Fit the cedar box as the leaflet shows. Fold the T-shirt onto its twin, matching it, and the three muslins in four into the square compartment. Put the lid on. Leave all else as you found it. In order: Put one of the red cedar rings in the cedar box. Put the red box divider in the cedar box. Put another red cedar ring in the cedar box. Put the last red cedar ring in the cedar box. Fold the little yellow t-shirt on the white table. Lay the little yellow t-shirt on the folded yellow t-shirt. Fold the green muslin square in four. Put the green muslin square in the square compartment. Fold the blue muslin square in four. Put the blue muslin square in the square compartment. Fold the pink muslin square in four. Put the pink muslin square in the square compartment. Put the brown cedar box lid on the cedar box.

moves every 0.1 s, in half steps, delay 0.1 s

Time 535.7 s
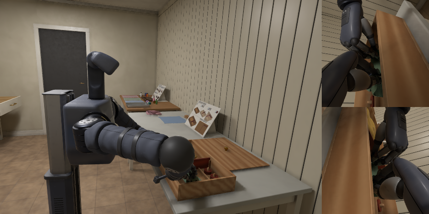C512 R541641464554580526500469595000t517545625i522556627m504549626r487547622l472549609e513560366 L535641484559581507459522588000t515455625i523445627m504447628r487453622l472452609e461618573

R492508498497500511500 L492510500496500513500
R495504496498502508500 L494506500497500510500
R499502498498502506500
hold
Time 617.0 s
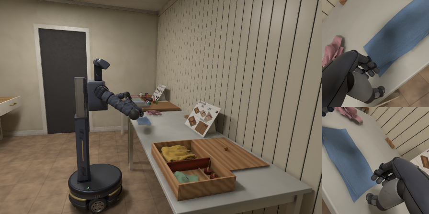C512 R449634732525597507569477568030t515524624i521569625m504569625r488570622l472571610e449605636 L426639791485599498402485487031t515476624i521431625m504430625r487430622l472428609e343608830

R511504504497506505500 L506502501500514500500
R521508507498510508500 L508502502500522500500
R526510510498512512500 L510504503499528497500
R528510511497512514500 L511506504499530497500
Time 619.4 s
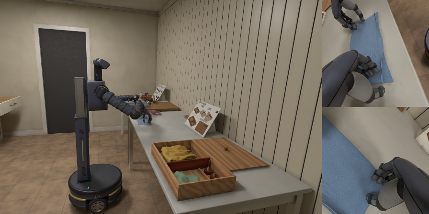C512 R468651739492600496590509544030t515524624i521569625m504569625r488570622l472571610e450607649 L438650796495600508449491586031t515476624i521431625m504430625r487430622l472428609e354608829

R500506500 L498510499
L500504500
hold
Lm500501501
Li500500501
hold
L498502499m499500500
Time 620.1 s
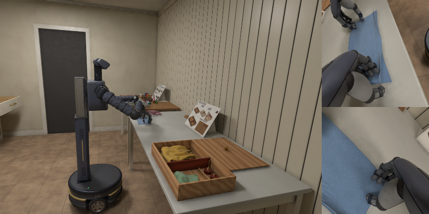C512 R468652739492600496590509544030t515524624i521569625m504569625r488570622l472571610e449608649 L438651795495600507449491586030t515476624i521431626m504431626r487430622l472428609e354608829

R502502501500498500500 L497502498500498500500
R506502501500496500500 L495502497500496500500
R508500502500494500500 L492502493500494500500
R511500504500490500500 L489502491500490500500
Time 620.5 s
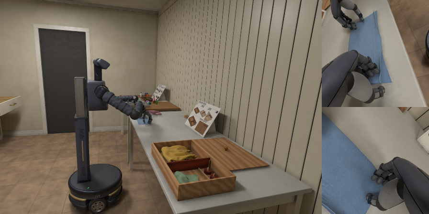C512 R469652740493600496588508546029t515524624i521569625m504569625r488570622l472571610e449608649 L437651795495600507446491584030t515476624i521432626m503431625r487430622l472428609e352608829

R515500506500488500500m500501500 L486502488500488500500
R518500505500488500500 L484502484500486500500i500498500
R517500507500486500500 L482502483500484500500m501499500
R517500510500482500500 L480502479500484500500
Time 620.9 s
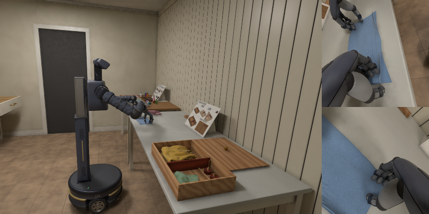C512 R473652741493600495583509555030t515524624i521569625m504569625r488570622l472571610e450606649 L434651791495600507438492578030t515476624i521431625m504431625r487430622l472428609e348608830

R519500511500480500500 L479502476502482501500i501498500
R522500515500480500500 L479502472500478500500
R521502516502478501500i500501500e509484508 L479502467499478502500
R520502518500476500500 L480502466499476502500
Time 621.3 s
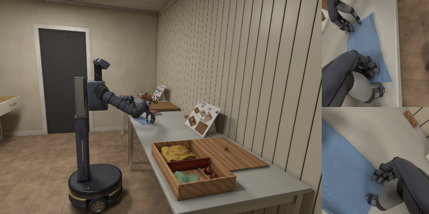C512 R477652744494600494573509567030t515524624i521569625m504569625r488570622l472571610e452604650 L429651785494600506427492567031t515476624i521430625m504431625r487430622l472428609e343609830

R521500519500476500500 L481502464500474500500
R519500523500476500500 L481502461500474500500
R518500524500474500500 L483502458500474500500
R516502525500472500500 L485502457502474501500m499499500
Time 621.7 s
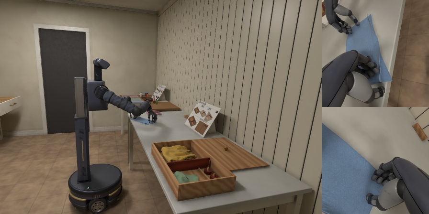C512 R482652749495600492559509580030t515524624i521569625m504569625r488570622l472571610e453601654 L425652777493600504415492552031t515476624i521430625m504431625r487430622l472428609e341612828

R516500525500474500500 L488502456501474503500
R513500526500474500500 L490502453499472502500
R512502528502472501500 L493502452500472500500i500500501
R506502529502472501500 L496502454500474500500
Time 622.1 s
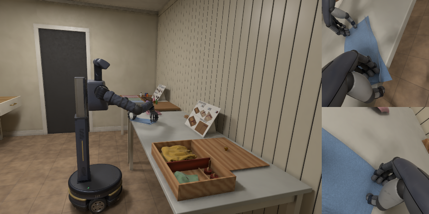C512 R485652755496600492541509591030t515524624i521569625m504569625r488570622l472571610e454599660 L423651767492600503406492532031t515476624i521430625m504430625r487430622l472428609e343619822

R505500528500474500500 L499502453500474500500
R503500527500474500500 L501502454500474500500i500499500m500501500
R501502526501476498500m500501501 L504504456502474501500
R499502525501476498500 L505502459502476501500
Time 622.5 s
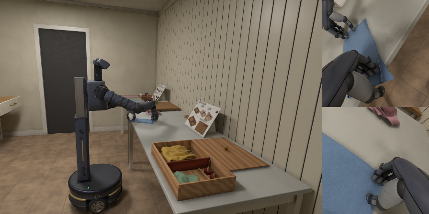C512 R485652761498600492522509597030t515524624i521569625m504569625r488570622l472571610e453598667 L423652757492600501401492513030t515476624i521432625m504431625r487430622l472428609e348628813

R499500522500476500500 L507502460499478502500i500498500
R497502521500480500500 L509502464499480502500i500498500
R495502520500482500500 L509502468500482500500
R495500518500482500500 L510502471502482501500m501499500
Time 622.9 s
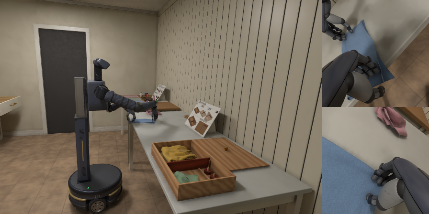C512 R485652766500600492506508599029t515524624i521569625m504569625r488570622l472571610e452597674 L425652749492600499400492497030t515476624i521431625m504431625r487430622l472428609e354634803

R494502515500484500500 L510502474502484501500
R495502513500486500500 L510502478500486500500
R496502511498488499500 L508500482500488500500
R497502510497490501500 L506502485500492500500i500498501
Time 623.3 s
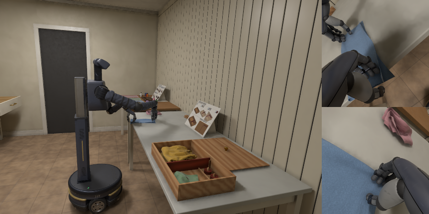C512 R484652769501600492495509599030t515524624i521569625m504569625r488570622l472571610e451596679 L427652744492600499401492485030t515476624i521431625m504430625r487430622l472428609e359637796

R496502507499492502500 L507502488500494500500i500498501
R497502505500496500500m500502500 L505502491500494500500
R498502503500498500500 L503502495
Ri500501501
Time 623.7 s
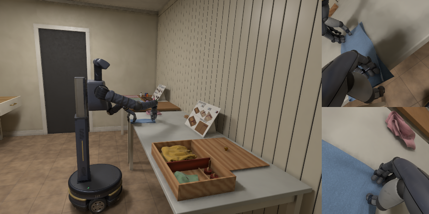C512 R483652770501600491490509599030t515524624i521569625m504569625r488570622l472571610e451596681 L428651742492600498402492481031t515476624i521431626m504430625r487430622l472428609e360638793

hold
Rm500502501
Li501498500
R500500500i500502500
R500492500m500501501e503486499 L500492500e504486505
R502476501e503470499 L500476500e504470505
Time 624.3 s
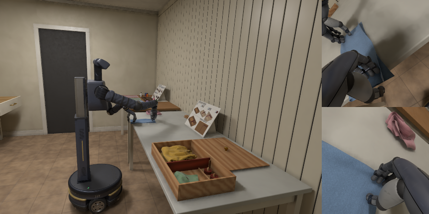C512 R483651770501600491490509599031t515524624i521570626m504571626r488570622l472571610e451595681 L428651742492600498402492481031t515476624i521429626m504430625r487430622l472428609e361637793

R502458501m500499500e501460498 L502460501i500501500e503460502
R498452499i500499499m500498499e501458498 L500454500e503458499
R498456499e501458498 L498456499e501458498
R500468500i500499500e499462502 L500468500e496460500
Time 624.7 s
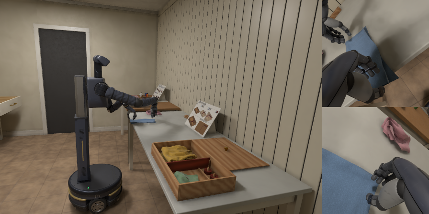C512 R483642770501600491490509599030t515524624i521570625m504570626r488570622l472571610e451588681 L428642742492600498402492481031t515476624i521430626m504430625r487430622l472428609e361630793

R502484501e497478501 L500484500e495476501
hold
hold
hold
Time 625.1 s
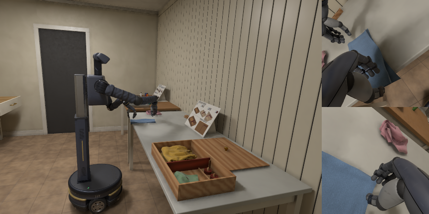C512 R483639770501600491490509599030t515524624i521569625m504569625r488570622l472571610e451583681 L428639742492600498402492481031t515476624i521430626m504430625r487430622l472428609e361625793

L500498500
R499498497t500497500i500503500m500503500r500503500l500503500 Lt500503500i500497500m500497500r500497500l500497500
R494500487503504499500t500493500i500508500m500507500r500507500l500508500 L497502505499502497500t500507500i500493500m500493500r500492500l500492500
R485500473507510500500m500507500 L493504512501504491500
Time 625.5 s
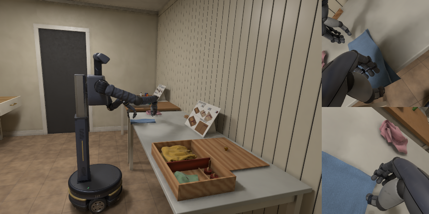C512 R483639770501600491491509599033t515523624i521571626m504571625r488572622l472573610e451583681 L428639742492600498402492482034t515477624i521429626m504429625r487429622l472427609e361625794

R476500454510516499500 L489504519502508485500
R466500439513522498500 L486506524500510479500
R460500433515524497500 L484508528500512477500t500501500
R458498432517526498500 L485508531501512478500
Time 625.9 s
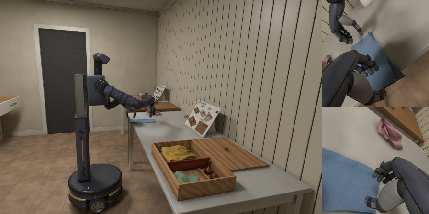C512 R477639759502600500505500600044t515517624i521577626m504577625r488577622l472579610e453588663 L426641747505600499401504488044t515483624i521424626m504424625r487422622l472420609e352624801

R458498432516526500500 L485508531501512478500
R459500435516524500500 L486508529500512477500
R455502442517524498500 L486508529500512477500
R450502451518524497500 L485508531500512477500
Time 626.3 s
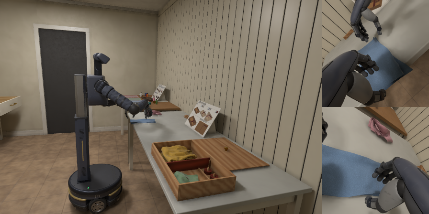C512 R467639743505599514526485595044t515517624i521577626m504577625r488577622l472579610e446596634 L423643754524597498403524499045t515483624i521423626m504423625r487422622l472420609e333615814

R446506462517524494500 L485508531500512477500
R444508473519522490500 L485508531500510477500
R442508481520520489500 L486510529500510477500
R441508487520520489500 L488512525500512477500
